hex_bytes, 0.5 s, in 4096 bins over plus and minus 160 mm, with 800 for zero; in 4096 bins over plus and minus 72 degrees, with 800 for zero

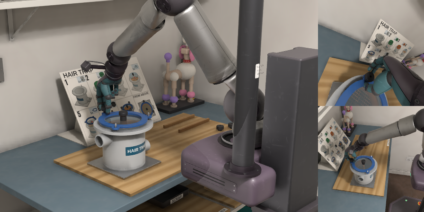R -182 491 1575, 1 100 -1, -41 1 91, 36, tips 15 21 124, 24 72 126, 6 72 125, -10 40 66, -21 40 58. Base. Camera 685, 0 29 96, 100 0 0

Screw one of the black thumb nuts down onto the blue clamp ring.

80B7F37FD80A7F94F49F88008008008008008008008008008008008008057F2818800800800
